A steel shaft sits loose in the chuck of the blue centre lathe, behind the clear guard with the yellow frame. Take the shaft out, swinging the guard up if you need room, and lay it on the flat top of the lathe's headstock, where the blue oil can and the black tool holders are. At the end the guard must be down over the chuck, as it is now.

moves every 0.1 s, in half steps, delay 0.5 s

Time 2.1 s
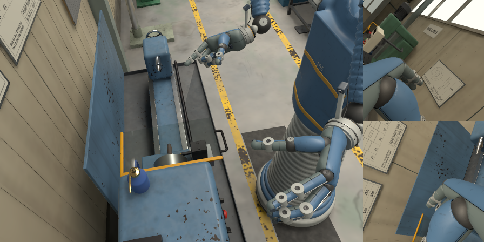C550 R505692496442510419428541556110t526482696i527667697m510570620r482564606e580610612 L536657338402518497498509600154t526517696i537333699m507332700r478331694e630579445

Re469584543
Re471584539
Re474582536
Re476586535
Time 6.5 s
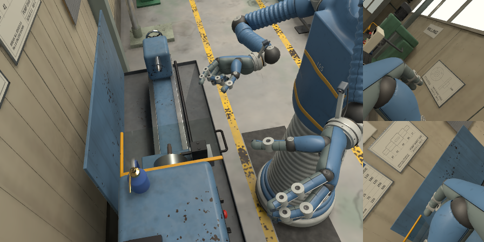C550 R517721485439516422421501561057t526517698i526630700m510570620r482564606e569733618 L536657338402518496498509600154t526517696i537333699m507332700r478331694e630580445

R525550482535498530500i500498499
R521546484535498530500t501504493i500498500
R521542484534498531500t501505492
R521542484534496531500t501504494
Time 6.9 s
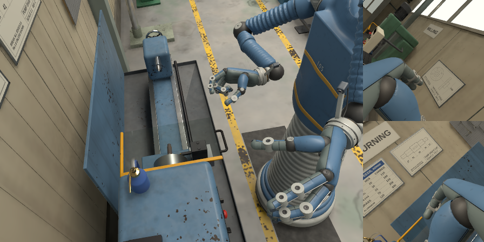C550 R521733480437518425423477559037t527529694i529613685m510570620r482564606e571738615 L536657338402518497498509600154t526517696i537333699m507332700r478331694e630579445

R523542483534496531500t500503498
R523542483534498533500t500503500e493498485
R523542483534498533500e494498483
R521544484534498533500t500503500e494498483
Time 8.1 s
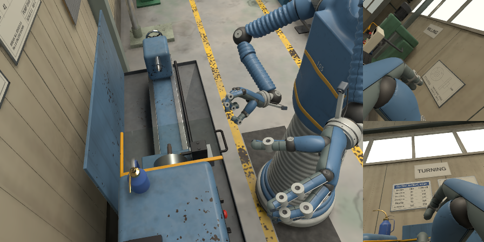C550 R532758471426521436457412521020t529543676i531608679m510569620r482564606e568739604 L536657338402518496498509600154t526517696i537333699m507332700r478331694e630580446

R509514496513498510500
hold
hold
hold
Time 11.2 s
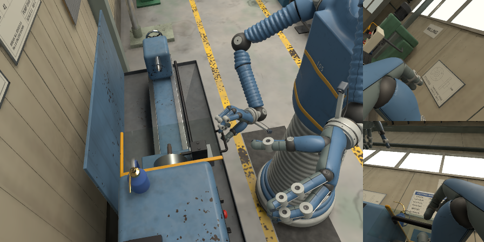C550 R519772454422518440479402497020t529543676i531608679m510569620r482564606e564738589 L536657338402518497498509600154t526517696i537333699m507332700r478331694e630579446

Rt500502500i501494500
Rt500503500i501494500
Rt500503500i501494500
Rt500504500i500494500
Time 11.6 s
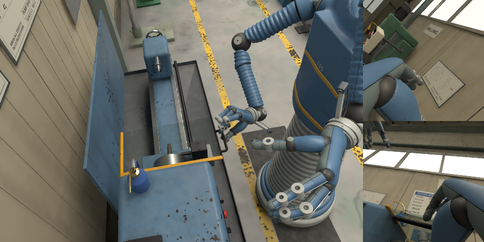C550 R519772454422518440479402497012t530547676i532601679m510569619r482564606e564738589 L536657338402518497498509600154t526517696i537333699m507332700r478331694e630579446

Rt500504500i500494500
Rt500504500i500499500
R501498502t500504500i500500499
Rt500505500
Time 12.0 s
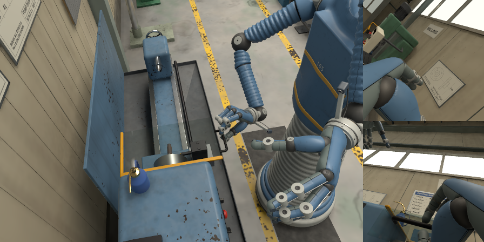C550 R519772454422518440479402497006t530550676i533594679m510569619r482564606e564738589 L536657338402518497498509600154t526517696i537333699m507332700r478331694e630579446

Rt500500499i500498499
Rt500505497i501492497m500500498r500500498
Rt501510495i502487494m501499495r500500495
R503494503t502515494i503484492m501499495
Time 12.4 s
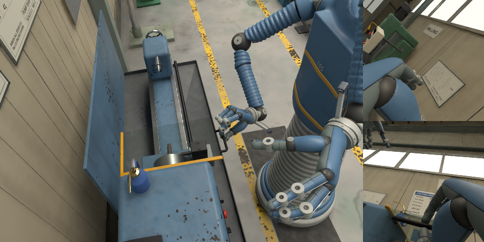C550 R519772454422518440479402497000t530555676i533591679m510569619r482564606e564738589 L536657338402518497498509600154t526517696i537333699m507332700r478331694e630579446

R503482503499500498500m500500495r500500495e499498507
R506466504t502515494i503484492m500500495r500500495
R506442504500500496500m500500495r500501495
R505420502501500493500i503486492m500500495r500501496
R503402503501500488500m500500495r500501496
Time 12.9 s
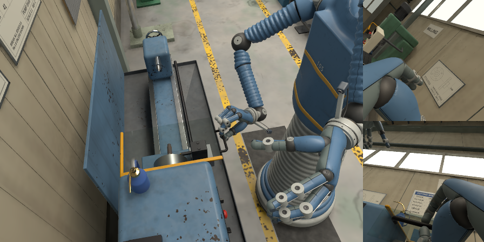C550 R519772454422518440479402497000t530557675i533589678m511569615r482565602e564738589 L536657338402518497498509600154t526517696i537333699m507332700r478331694e630579446

R501386502501498488500m500500495r500501496e474440529
R495372502501498487500e473432532
R489360500501498487500m500502497r500502497e472426530
R483356501501498487500e472418526
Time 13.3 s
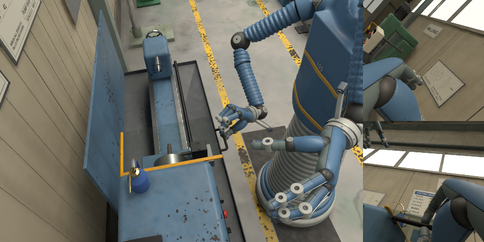C550 R519767454422520441477403497000t530556676i533588678m511569609r482565596e564737590 L536657338402518497498509600154t526517696i537333699m507332700r478331694e630580446

R476356500501498487500e473414523
R471358500501498487500m500501499r499501499e475410522
R464360498501500487500e476408515
R457362497501500487500e479406512
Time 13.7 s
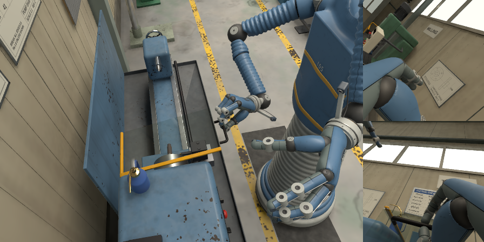C550 R518747454424528441468405496000t530557676i534588678m511570603r482567591e558724597 L536657338402518497498509600154t526517696i537333699m507332700r478331694e630580446

R453362497501500487500e482404513
R446366498501500487500e485404511
R439368497501500487500e488402508
R435372496501500487500e492406506
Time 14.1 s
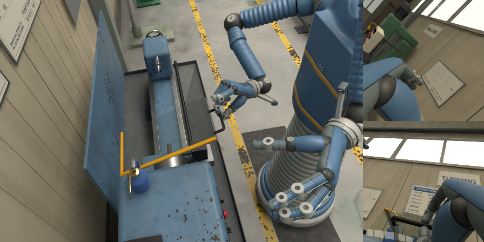C550 R513726454427535441460409495000t531557675i534588679m511572602r481569590e554710601 L536657338402518497498509600154t526517696i537333699m507332700r478331694e630580446

R428374495501500487500e494408507
R423378495501498487500e496412502 Le488506497
R419382495501498487500e500418500
R413386493501500487500e500422491
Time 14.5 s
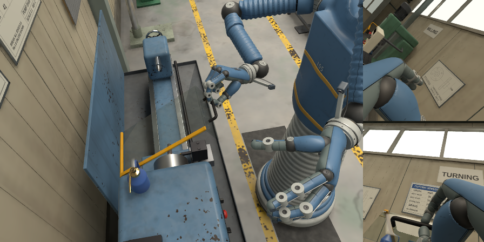C550 R506707453430541441453412494000t531557675i534588679m511572602r481569590e552698602 L536657338402518497498509600154t526517696i537333699m507332700r478331694e630580446

R409390493501500487500e502422484
R403396493500500485500e502426475
R400400492500500485500e503432472
R396406494501500487500e503436462
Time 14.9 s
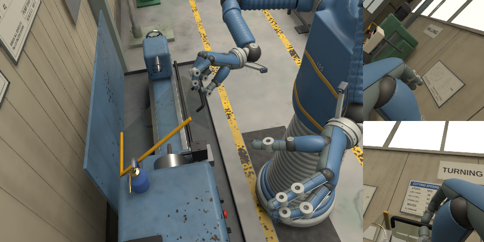C550 R492686451435549442444417493000t531557675i533588679m511572602r481569590e551678604 L536657338402518496498509600154t526517696i537333699m507332700r478331694e630580446

R394412493501500487500e503438453
R398422493500502489500e502446446
R405434494500502489500e501458445
R417446496499502492500
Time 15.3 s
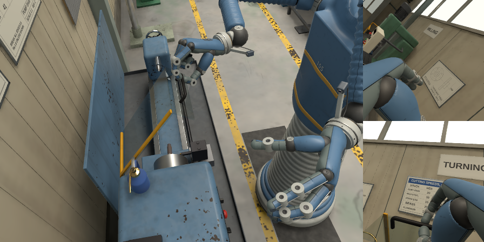C550 R479672449440555442437423492000t531557675i533588679m511572602r481569590e551668602 L536657338402518496498509600154t526517696i537333699m507332700r478331694e630579446

R429454497499502494500
R443462499498502496500
R456470500
R475480503498502501500
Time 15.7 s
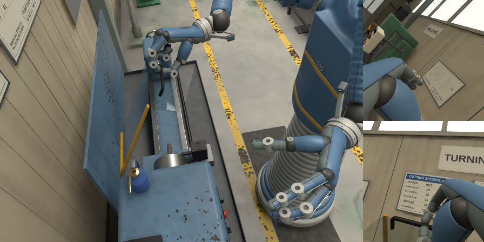C550 R461659447446562443430429490000t531557675i533588679m511572602r481569590e552655596 L536657338402518496498509600154t526517696i537333699m507332700r478331694e630580446

hold
hold
hold
R502494505
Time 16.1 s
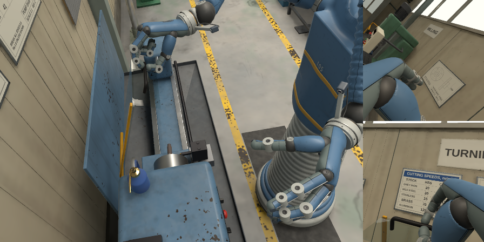C550 R450653446449565443426433490000t531557675i534588679m511572602r481569590e553648589 L536657338402518496498509600154t526517696i537333699m507332700r478331694e630580446

hold
R500498504t501508497i501493497
Rt500500499i500500501
Rt500499500i500502500
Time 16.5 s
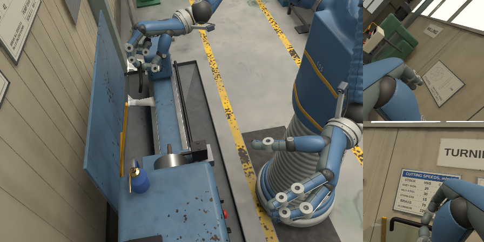C550 R447651446449564443426433491000t530557676i534587678m511572602r481569590e553647587 L536657338402518497498509600154t526517696i537333699m507332700r478331694e630579446

Rt500498500i500503500
Rt500498500i499504500
Rt500493500i499510500m500499504r500498504
Rt500487500i498517500m500498511r501497509
Rt500486501i498515500m500498512r501496510
Rt499494501m500500510r500499509
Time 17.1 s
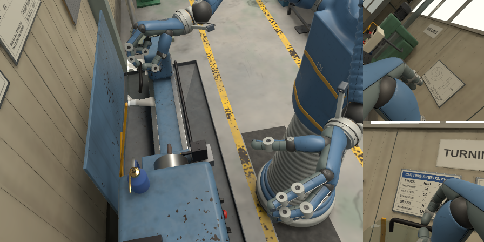C550 R447651446448564443427433491000t530554676i534588678m511572602r481569590e553647587 L536657338402518497498509600154t526517696i537333699m507332700r478331694e630579446

Rt499500500m500501507r500500507
R510492508t500503499r500500505
R516482517
R526468530m499500501e505488515
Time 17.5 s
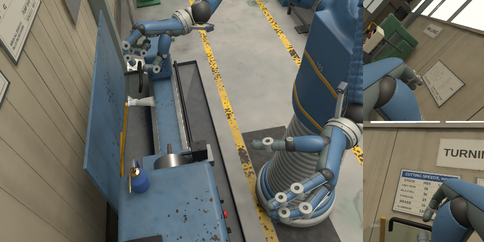C550 R446651446448564443427433491017t530544676i532603678m511570610r481566596e553648587 L536657338402518497498509600154t526517696i537333699m507332700r478331694e630579446

R537454543r500500501e509482529
R545448548m500500501e511476534
R546446549501500497500e514474535
R537456538
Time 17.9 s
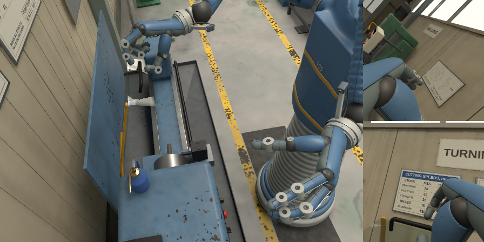C550 R447651446448564443427433491022t529541676i531608678m511570619r482565605e553647587 L536657338402518497498509600154t526517696i537333699m507332700r478331694e630579446

R522474525
R510490508
hold
hold
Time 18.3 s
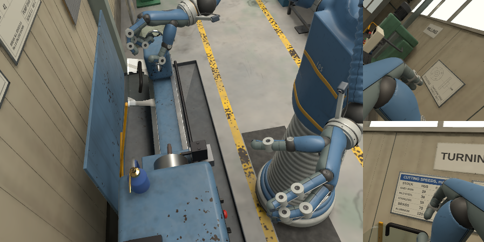C550 R453643453448563443427432492022t530542676i531608678m511570620r482565606e556643596 L536657338402518497498509600154t526517696i537333699m507332700r478331694e630579446

R504496505
hold
hold
R505494506
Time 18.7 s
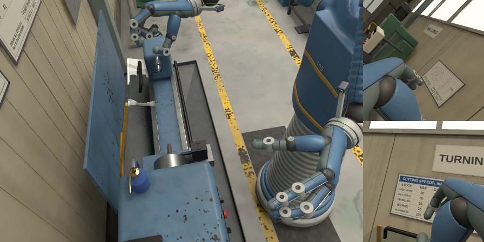C550 R456640456448564443426433491022t530542676i531608678m511570620r482565606e557641598 L536657338402518497498509600154t526517696i537333699m507332700r478331694e630579445

R505494506
R505496506
hold
hold
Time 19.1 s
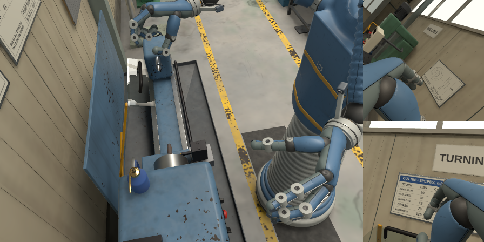C550 R456640456449565444426433491022t530542676i531608678m511570620r482565606e557641598 L536657338402518497498509600154t526517696i537333699m507332700r478331694e630579446

hold
hold
Rt500497505i499505506m500500505r500500501
Rt499483516i499523518m498504528r500498518
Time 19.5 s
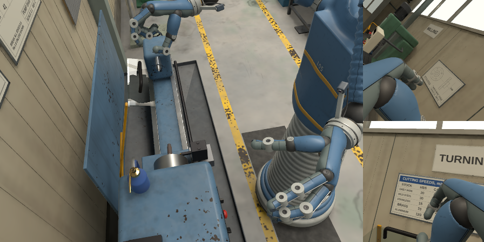C550 R456640456449565444426433491022t530542676i531608678m511570620r482565606e557641599 L536657338402518497498509600154t526517696i537333699m507332700r478331694e630579445

Rt499460521i502543520m497534562r498512555
Rt500452514i505547510m497573569r496566581
Rt498462503i503530501m498588543r497590562
R504496505i505511499m499560513r499576524
Rt498493498i503502500m500527500r500542500
Rr500520498
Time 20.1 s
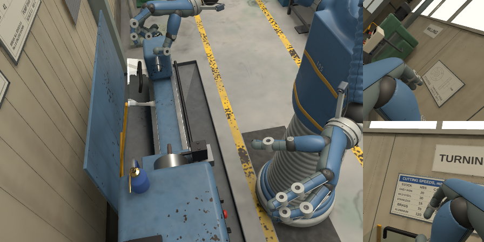C550 R456640456449565443426433491044t529530689i529627694m509572642r482562620e557641599 L536657338402518497498509600154t526517696i537333699m507332700r478331694e630579446

Ri501501500
hold
hold
R508504527t500506502i500498501m500498500r500498500
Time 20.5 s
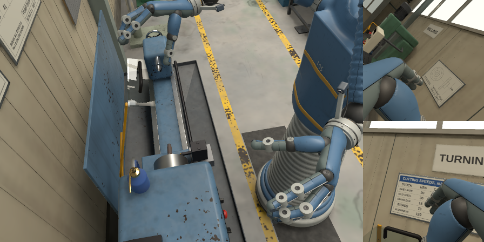C550 R456640456449565444426433491154t527484697i536666699m507664700r478655696e557641599 L536657338402518497498509600154t526517696i537333699m507332700r478331694e630579446

R512512552501500497500t500516502i500490501m500490500r500490500
R515524583502500495500t500516501i500488500m500488499r500488500e510512561
R517534602504500489500t500511500i500490500m500489500r500489499e514518575
R519552610505502487500t499509499i500490499m500488500r500489500e518520580
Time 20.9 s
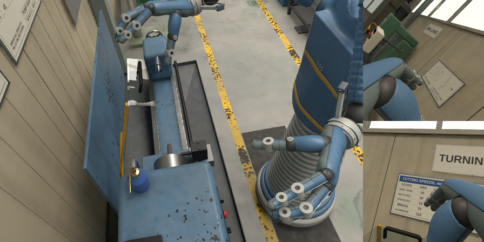C550 R456640456449565443426433491154t527483696i537666699m507668700r478669694e557641599 L536657338402518497498509600154t526517696i537333699m507332700r478331694e630579446

R519570610506502484500t499511500i500488500m500488500r500488500e520522579
R515592596507502481500t500512500i500489500m500488500r500488500e518526569
R510608581508502479500t500511500i500488500m500488500r500488500e512530556
R506620558510502478500t500509500i500488500m500488500r500488500e502534534
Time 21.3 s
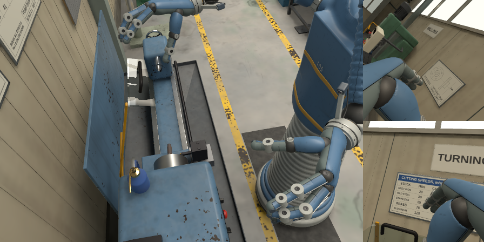C550 R457642462449565444426434491133t527498699i537655700m507659700r478659694e558641605 L536657338402518497498509600154t526517696i537333699m507332700r478331694e630579446

R504630538510502478500t500508500i500488500m500488500r500488500e493538514
R501636517510502478500t500509500i500488500m500488500r500488500
R497638503509502481500t500508500i500488500m500488500r500488500
R495634494509504481500t500509500i500488500m500488500r500488500e475540468
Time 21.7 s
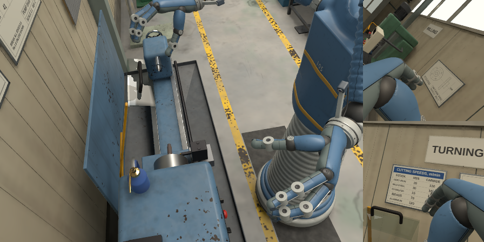C550 R460655481453570446420440491102t526513698i537639700m507642700r478642694e563646622 L536657338402518497498509600154t526517696i537333699m507332700r478331694e630579445

R494636487509504481500t500509500i500489500m500488500r500488500e471544460
R495634485509504481500t500509500i500495500m500495500r500495500e471544456
R494636483508504483500t500509500i500496500m500495500r500495500e471548454
R493634485508504483500t500501500i500497500m500498500r500496500e472548453
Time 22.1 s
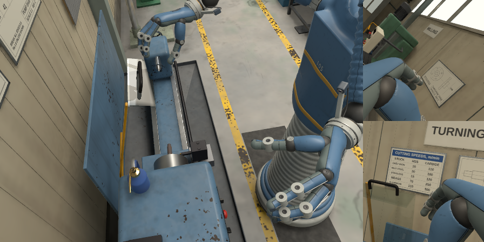C550 R461674487461577450414449489078t526522698i537625700m507628700r478628694e562651625 L536657338402518497498509600154t526517696i537333699m507332700r478331694e630579445

R493634485508504483500t501508498i500493499m500495499e473548451
R493636485507504481500t500502500i500499500m500499500e474550448
R493634484508504483500t501509498i500497499m500498499e475552445
R493636484508504483500t500499501i500503501m500500501e476554443
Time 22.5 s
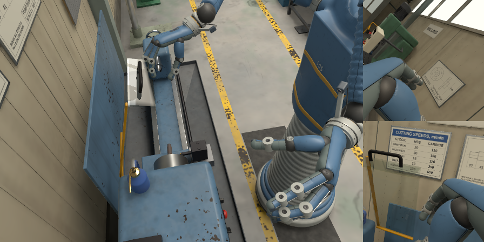C550 R459700485470584455409461489051t526535698i537611700m507613700r478614694e558659620 L536657338402518497498509600154t526517696i537333699m507332700r478331694e630579445

R493634484506504484500e478556442
R493634485506504484500i500503500e478558437
R493632485506504484500e480564435
R494620487507504486500 Le483506497
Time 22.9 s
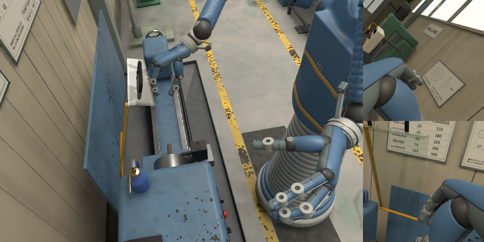C550 R458723482478589459405471489041t527541698i537606699m507610699r478610694e554666613 L536657338402518496498509600154t526517696i537333699m507332700r478331694e630580446

R495610489505504487500
R496594491504504489500
R498574495503502492500
R498542496
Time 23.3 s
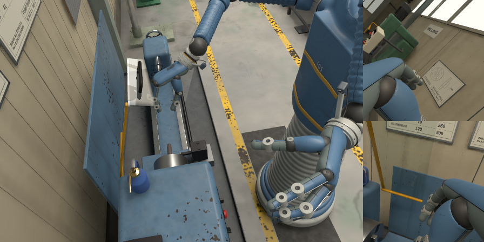C550 R457743480486592463402481489043t527540698i537609700m507610700r478610694e552672606 L536657338402518496498509600154t526517696i537333699m507332700r478331694e630580446

hold
hold
hold
hold
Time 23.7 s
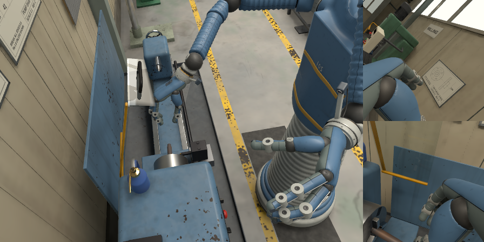C550 R456763477494594466401490490043t526540698i537609699m507610700r478610694e550681598 L536657338402518496498509600154t526517696i537333699m507332700r478331694e630579446

hold
hold
R503498501
R500500500
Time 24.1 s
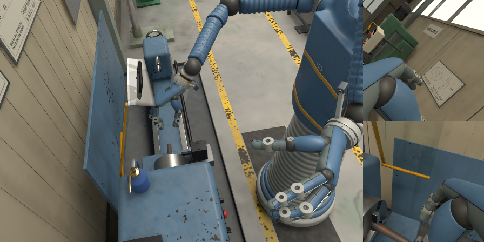C550 R456769477496594467401492490043t526540698i537609699m507610700r478610694e549683596 L536657338402518497498509600154t526517696i537333699m507332700r478331694e630579446

hold
R500498500
R503496501
hold
hold
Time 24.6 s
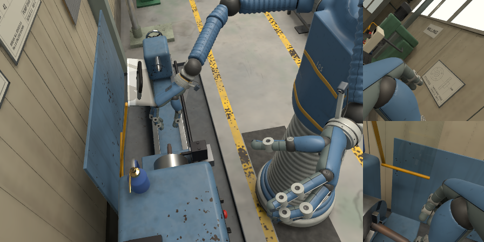C550 R455769476496594467401492491043t526540698i537609699m507610700r478610694e549683595 L536657338402518497498509600154t526517696i537333699m507332700r478331694e630579446

R503512488
R503528472
R503546453
R502556442
R503564433
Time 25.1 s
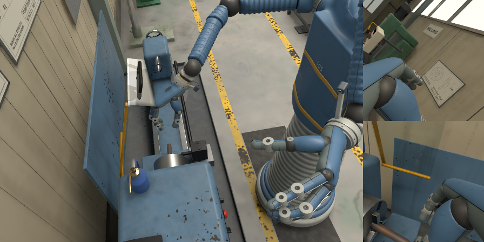C550 R455770476496594467401492491043t526540698i537609699m507610700r478610694e549683595 L536657338402518497498509600154t526517696i537333699m507332700r478331694e630579446

R505572428
R503574429e506566396
R503574433e511568397
R502570442500502504500e517566405
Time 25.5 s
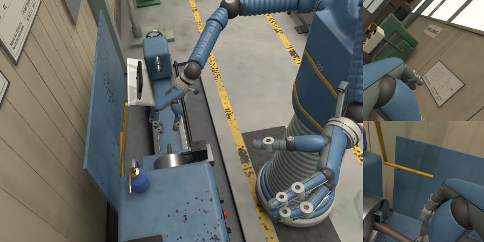C550 R455773472496594467401493490043t526540698i537609699m507610700r478610694e549686590 L536657338402518496498509600154t526517696i537333699m507332700r478331694e630579446

R503566453e518562413
R503560463
R503552472
R503542481
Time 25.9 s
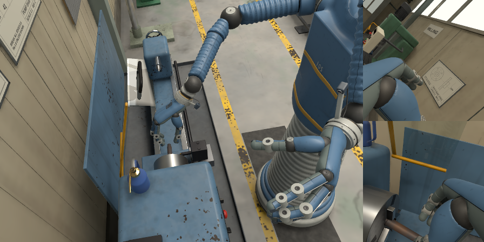C550 R455785460497594467401493490043t526540698i537609699m507610700r478610694e549693577 L536657338402518496498509600154t526517696i537333699m507332700r478331694e630579446

R502530486
hold
hold
R506498499
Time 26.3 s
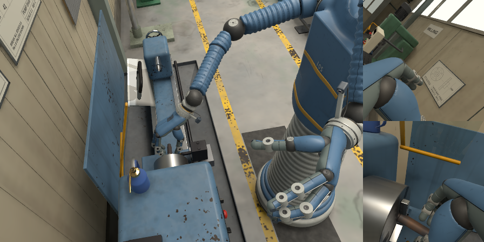C550 R455797451497595468401493490043t527540698i537609699m507610700r478610694e551701565 L536657338402518496498509600154t526517696i537333699m507332700r478331694e630579446

hold
L503496503
hold
R506498499t501506500i500496501m500494500r500495500
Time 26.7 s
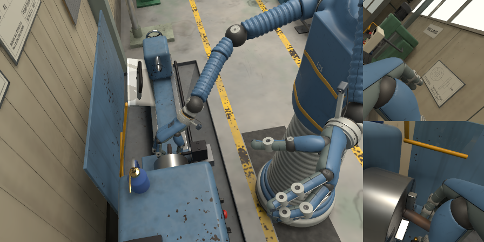C550 R454804448496594467401492490043t526540698i537609699m507610700r478610694e553706559 L536657338402518497498509600154t526517696i537333699m507332700r478331694e630579446

R507498497
Rt501506500i500495500m500494499r500495500
Rt501505500i500493500m500494500r500495500
Rt502504500i500493500m500494500r500495500
